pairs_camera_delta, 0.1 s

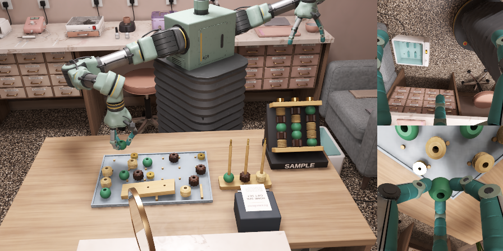R -246 65 1307, 2 84 54, -98 13 -16, 27, tips 0 -21 145, 19 11 145, -19 11 145. L 484 -376 1516, 2 84 55, -78 35 -52, 142, tips 0 82 147, 71 -41 147, -71 -41 147. Base. Camera 859, -2 -84 -54

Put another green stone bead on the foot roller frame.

R: position x=+48 y=-24 z=-32 rotation rx=+0.2 ry=+3.8 rz=+2.5 grip=-15 thumb thumb_x=+0 thumb_y=+28 thumb_z=-16 index index_x=-33 index_y=-20 index_z=-25 middle middle_x=+33 middle_y=-20 middle_z=-26 | L: position x=+1 y=+1 z=+0 rotation rx=-0.1 ry=+0.0 rz=+0.0 | base forward=+0 left=+0 turn_left=+0.0
